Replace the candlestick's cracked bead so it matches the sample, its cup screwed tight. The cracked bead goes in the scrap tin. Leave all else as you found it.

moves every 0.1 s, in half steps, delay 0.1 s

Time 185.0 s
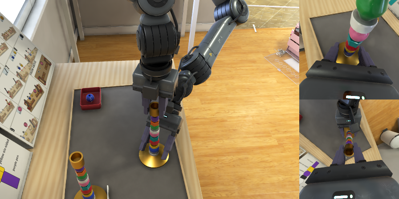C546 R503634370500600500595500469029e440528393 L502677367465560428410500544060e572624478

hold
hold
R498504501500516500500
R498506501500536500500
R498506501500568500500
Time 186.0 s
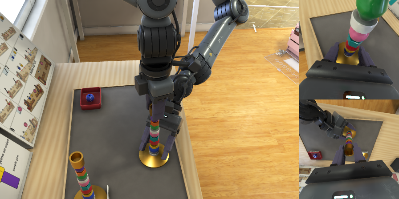C546 R503634370500600500516500401029e437536388 L502677366465560428410500544060e572624478

R500504500500608500500e495524491
R498504501500610500500
R498504501500610500500
R498504501500610500500e497510497
R498504501500610500500e503500500
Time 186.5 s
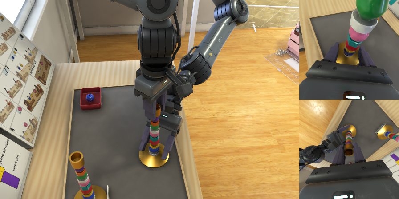C546 R503634370500600500423500436029e435542386 L502677366465560428410500544060e572624478

R498504501500608500500e503500500
R498504501500608500500e502504499
R498504501500610500500e500500500
R498504501500610500500e502506499
R498504501500610500500e502506499
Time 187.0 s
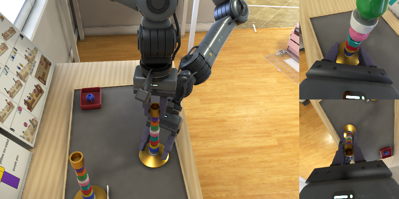C546 R503635370500600500406500533029e435542386 L502677367465560428410500544060e572624478

R498504501500610500500e501496502
R498504501500608500500e504496502
R498504501500608500500e500500500
R498504501500610500500e502506499
R498504501500610500500e502504499
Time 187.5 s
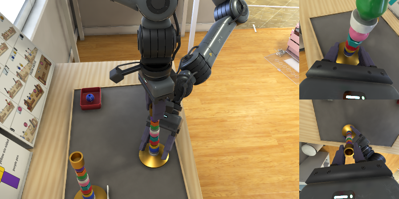C546 R503635370500600500480500598029e435542386 L502677367465560428410500544060e572624478

R498504501500608500500e502504499
R498504501500608500500e500500500
R498504501500604500500e500502500
R498504501500578500500
R498504501500548500510
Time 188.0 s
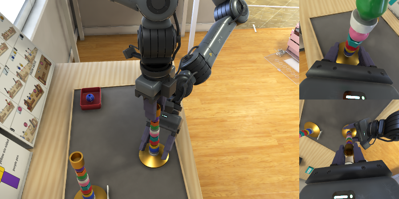C546 R503635370500600500567500574029e435542386 L502677367465560428410500544060e572624478

R498504501500524500500
hold
hold
hold
hold
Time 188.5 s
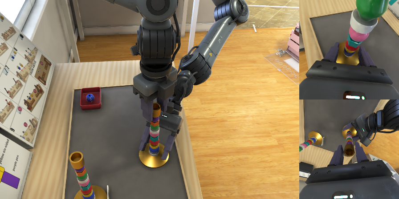C546 R503635369500600500575500566039e435543386 L502677366465560428410500544060e572624478

R501502502500492500500
R501502502500456500500
R500500503500418500500e508480506
R500500503500398500500
R500500503500394500500e509470511
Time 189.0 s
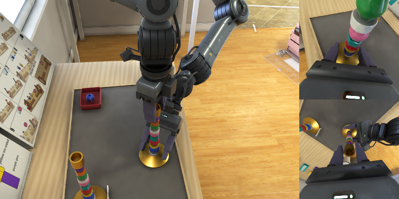C546 R503635369500600500531500595039e436540387 L502677367465560428410500544060e572624478

R500502503500392500500
R500502503500390500500
R500502503500390500500e512470514
R498500501500392500500
R498500501500392500500e505486506
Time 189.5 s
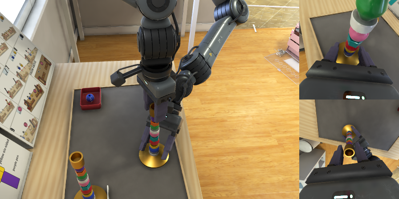C546 R503635369500600500433500574039e439532390 L502677367465560428410500544060e572624478

R500500503500392500500e503494503
R501502502500392500500e501500502
R500502503500390500500e499504498
R500500503500392500500e500500500
R500500503500392500500e500500500
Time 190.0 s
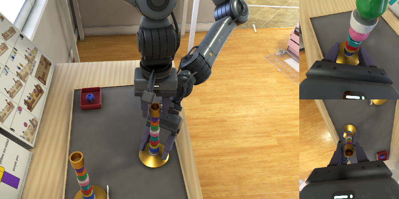C546 R503635369500600500402500480039e439532390 L502677367465560428410500544060e572624478

R500502503500392500500e499502498
R498502501500392500500e500500500
R500500500500390500500e503500500
R501500502500390500500e503500500
R500502503500392500500e500500500
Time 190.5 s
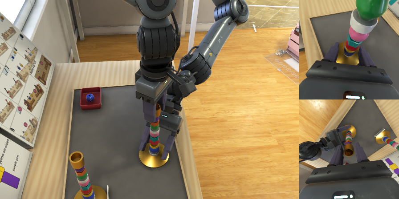C546 R503635369500600500468500405039e439532390 L502677367465560428410500544060e572624478

R500502503500392500500e499502498
R500500503500390500500e499502498
R500500503500392500500e503496503
R500502503501392502500e501500502
R500502503501394502500
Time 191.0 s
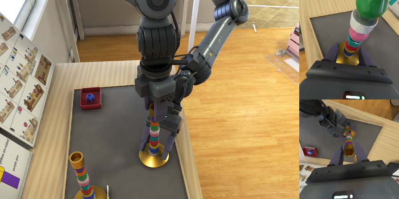C546 R503635370500600500565500424039e439532391 L502677366465560428410500544060e572624478

R498502501500408500500
R498500501500428500500
R500500503500460500500
hold
hold
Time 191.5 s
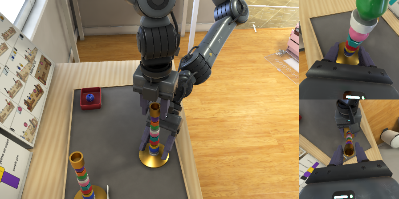C546 R503635369500600499595500469039e441528392 L502677367465560428410500544060e572624478

R500502503500500500461
hold
hold
hold
hold
hold
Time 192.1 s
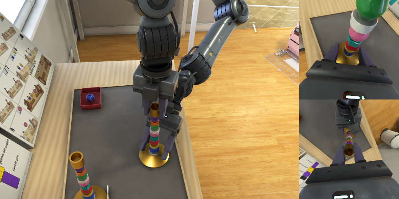C546 R503635369500600499595500469028e441528392 L502677366465560428410500544060e572624478

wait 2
R498502501502516499500
R498502501502536499500
R498502501500566500500
R500502503500594500500
R500502503500606500500
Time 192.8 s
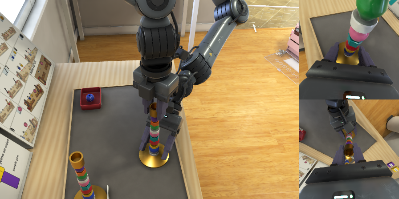C546 R503635370500600500570500428028e439532390 L502677367465560428410500544060e572624478

R498502501500606500500
R498502501500606500500
R501502502500608500500
R501502502500608500500
R500502500500608500500
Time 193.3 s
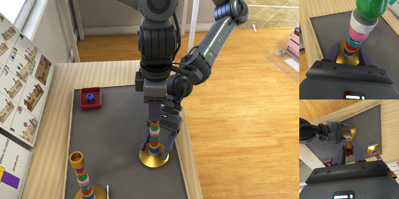C546 R503635370500600500475500403028e436540387 L502677367465560428410500544060e572624478

R498502501500608500500e495518494
R498502501500608500500e499504498
R500502500500608500500e501494502
R500502500500608500500e500500500
R498502501500608500500e500500500
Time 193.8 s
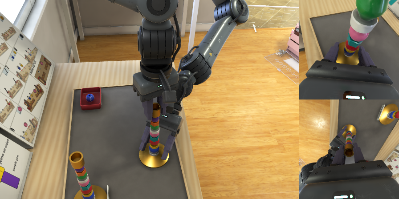C546 R503635370500600500404500472028e435542386 L502677367465560428410500544060e572624478

R498502501500608500500e500500500
R500500503500608500500e500500500
R500500503500608500500e500500500
R498500501500608500500e504496502
R498500501500608500500
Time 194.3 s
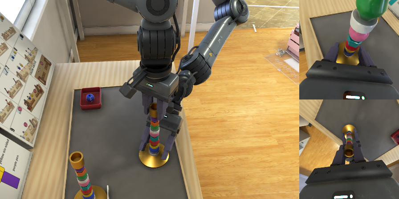C546 R503635369500600500427500568028e435542386 L502677367465560428410500544060e572624478

R500500503500608500500e503500500
R501500502500608500500e504496502
R500500500500608500500e504496502
R498500501500608500500e500500500
R498500501500608500500e503500500
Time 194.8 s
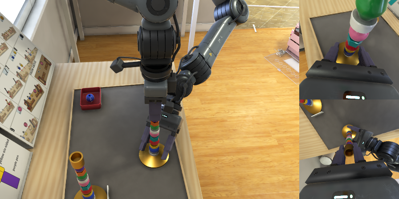C546 R503635370500600500521500598028e435542386 L502677367465560428410500544060e572624478

R500500500500604500500
R500500500500578500500e499506498
R500500500500548500510
R500502500500522500500e501496502
hold
